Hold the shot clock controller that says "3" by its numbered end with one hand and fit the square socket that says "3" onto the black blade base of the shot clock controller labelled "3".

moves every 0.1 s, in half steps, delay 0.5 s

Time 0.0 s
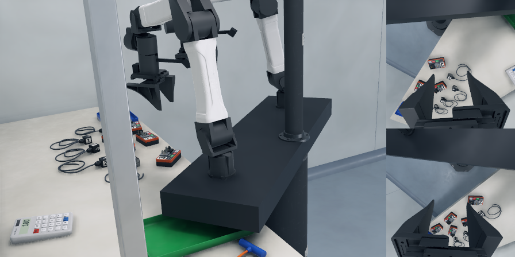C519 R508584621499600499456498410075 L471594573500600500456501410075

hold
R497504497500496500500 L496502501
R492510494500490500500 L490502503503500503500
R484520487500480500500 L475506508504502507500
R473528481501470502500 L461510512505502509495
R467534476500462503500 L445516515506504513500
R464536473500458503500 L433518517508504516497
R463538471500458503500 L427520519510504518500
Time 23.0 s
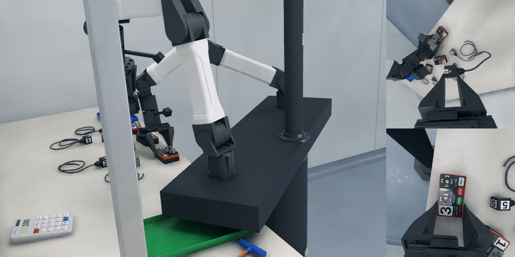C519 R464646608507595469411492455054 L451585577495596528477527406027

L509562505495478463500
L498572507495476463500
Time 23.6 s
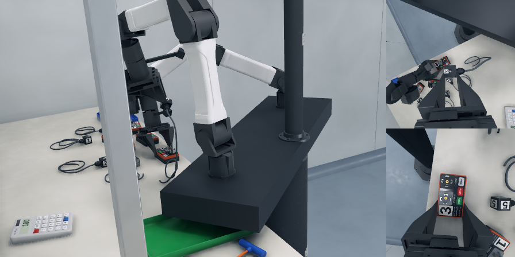C519 R464646608507595469411492455054 L471592577523594524507523403027

L498572510496478464500
L495568519497480469500
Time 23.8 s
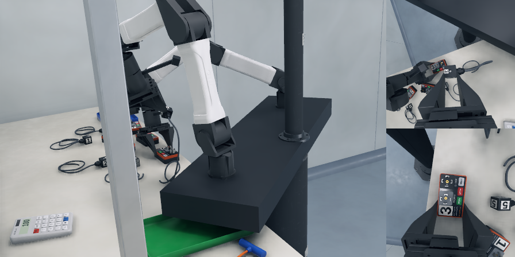C519 R464646608507595469411492455054 L471599577532591524517520403027

L494560531498484476500
L493548545500490484500
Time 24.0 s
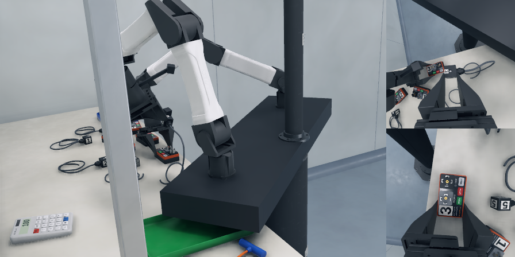C519 R464646608507595469411492455054 L471606578541588525526515405027

L492540556
L494536562500498497500
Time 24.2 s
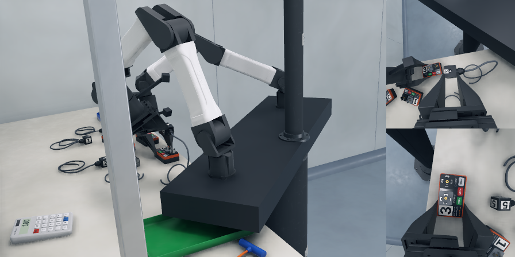C519 R464646608507595469411492455054 L470613578549583527534510407027

L497534562
L498526551
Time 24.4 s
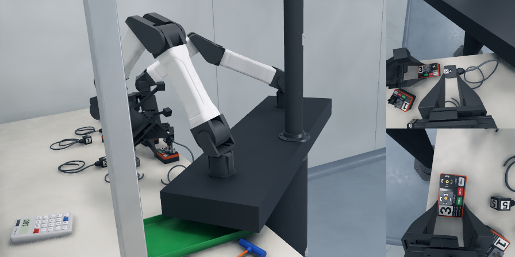C519 R464646608507595469411492455054 L470619580555579529540506409027

L499518540
L499510524
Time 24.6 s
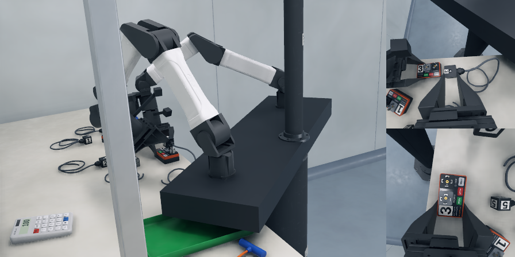C519 R464646608507595469411492455054 L469623584557576530543504410027

hold
hold
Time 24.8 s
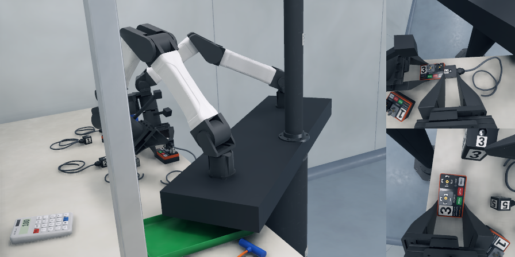C519 R464646608507595469411492455054 L469627590557576530543503410027

hold
L503500513
